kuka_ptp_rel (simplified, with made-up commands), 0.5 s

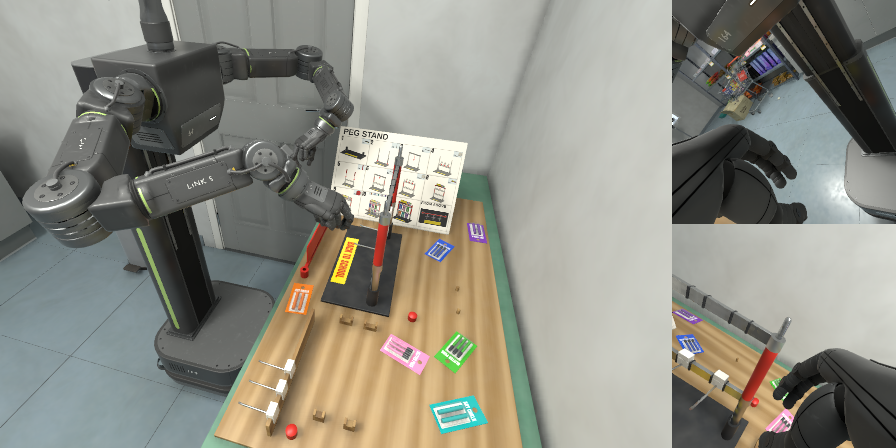R joints 62 66 -59 111 60 -57 51, 566 -258 284, 13 26 -96, 99 -1 13, 29, tips 12 19 105, 20 60 106, 5 61 106, -8 34 55, -18 33 50. L joints 88 47 -101 106 128 -73 -88, 381 113 212, -6 -6 -100, 73 68 -9, 21, tips 12 -23 105, 20 -57 106, 5 -57 105, -8 -34 55, -18 -33 50. Torso joints 812. Base. Camera 688 -806 706, -16 78 -60, 97 24 4

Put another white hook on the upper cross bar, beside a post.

R: PTP_REL {A1 -7.33, A2 8.85, A3 -1.76, A4 -6.49, A5 5.26, A6 10.07, A7 -14.38}
R: GRIP(29.1)
L: PTP_REL {A1 -0.01, A2 -0.04, A3 0.00, A4 -0.08, A5 0.02, A6 -0.03, A7 -0.03}
L: GRIP(21.2)
